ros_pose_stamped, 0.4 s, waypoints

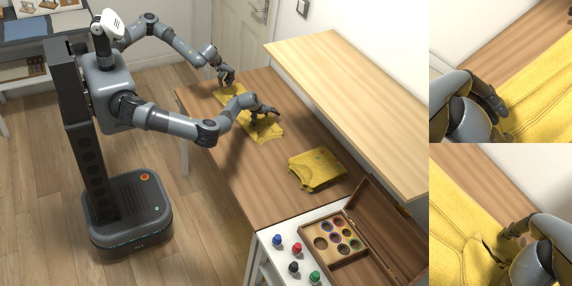R 695 -163 21, 2 0 -100, 97 26 2, 96, tips 14 8 123, 29 107 123, 6 146 108, -21 139 103. L 619 83 90, -8 -1 -100, -99 -7 8, 21, tips 17 -28 124, 25 -65 125, 6 -66 125, -14 -66 121. Base. Camera -90 -1329 1300, 29 63 -72, 92 -40 3
right_pose: {position: {x: 0.6953, y: -0.1634, z: 0.0213}, orientation: {x: 0.610, y: 0.792, z: 0.005, w: 0.006}}
right_gripper: {position: 0.0960}
right_thumb: {thumb_x: 0.0139, thumb_y: 0.0082, thumb_z: 0.1234}
right_index: {index_x: 0.0292, index_y: 0.1074, index_z: 0.1229}
right_middle: {middle_x: 0.0056, middle_y: 0.1461, middle_z: 0.1082}
right_ring: {ring_x: -0.0213, ring_y: 0.1392, ring_z: 0.1027}
left_pose: {position: {x: 0.6193, y: 0.0830, z: 0.0903}, orientation: {x: 0.731, y: -0.681, z: -0.025, w: 0.032}}
left_gripper: {position: 0.0206}
left_thumb: {thumb_x: 0.0170, thumb_y: -0.0282, thumb_z: 0.1235}
left_index: {index_x: 0.0252, index_y: -0.0652, index_z: 0.1245}
left_middle: {middle_x: 0.0056, middle_y: -0.0656, middle_z: 0.1246}
left_ring: {ring_x: -0.0143, ring_y: -0.0658, ring_z: 0.1211}
base: {forward: 0.0000, left: 0.0000, turn_left: 0.000}

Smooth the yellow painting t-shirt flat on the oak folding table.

right_pose: {position: {x: 0.6952, y: -0.1643, z: 0.0296}, orientation: {x: 0.610, y: 0.792, z: 0.006, w: 0.003}}
right_gripper: {position: 0.0958}
right_thumb: {thumb_x: 0.0140, thumb_y: 0.0080, thumb_z: 0.1235}
right_index: {index_x: 0.0293, index_y: 0.1107, index_z: 0.1213}
right_middle: {middle_x: 0.0056, middle_y: 0.1461, middle_z: 0.1083}
right_ring: {ring_x: -0.0218, ring_y: 0.1390, ring_z: 0.1031}
left_pose: {position: {x: 0.6195, y: 0.0829, z: 0.0902}, orientation: {x: 0.731, y: -0.681, z: -0.025, w: 0.032}}
left_gripper: {position: 0.0218}
left_thumb: {thumb_x: 0.0169, thumb_y: -0.0283, thumb_z: 0.1235}
left_index: {index_x: 0.0253, index_y: -0.0651, index_z: 0.1245}
left_middle: {middle_x: 0.0056, middle_y: -0.0655, middle_z: 0.1242}
left_ring: {ring_x: -0.0141, ring_y: -0.0659, ring_z: 0.1211}
base: {forward: 0.0000, left: 0.0000, turn_left: 0.001}
